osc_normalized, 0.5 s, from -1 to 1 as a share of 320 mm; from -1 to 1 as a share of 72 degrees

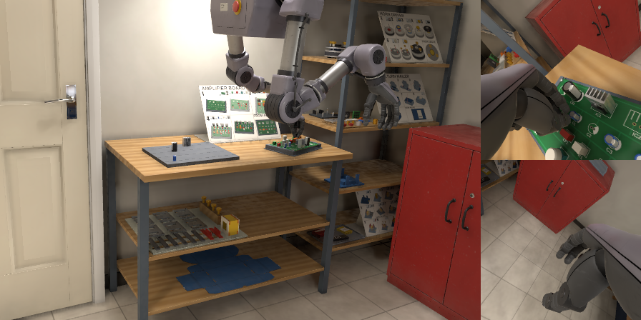R 313 -288 283, -21 -5 -98, 98 0 -21, 60, tips 15 9 125, 24 84 126, 5 84 125, -14 85 122, -36 84 110. L 543 422 71, 5 -1 -100, -98 18 -5, 0, tips 15 -40 124, 21 -55 125, 5 -51 125, -11 -40 66, -27 -38 60. Base. Camera -836 -1377 564, 49 83 -27, 87 -50 6

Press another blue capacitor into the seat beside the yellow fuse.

[0.000, 0.000, 0.000, 0.000, 0.000, 0.000, -0.25, 0.000, 0.000, 0.000, 0.000, 0.000, 0.000, 0.000, 0.000, 0.000, 0.000, 0.000, 0.000, 0.000, 0.000, 0.000, -0.004, -0.002, -0.031, 0.000, 0.000, 0.000, 0.99, 0.006, -0.050, -0.017, -0.004, 0.023, -0.007, 0.000, 0.024, -0.012, 0.001, 0.000, -0.010, 0.000, 0.000, -0.010, 0.000, 0.000, 0.000]
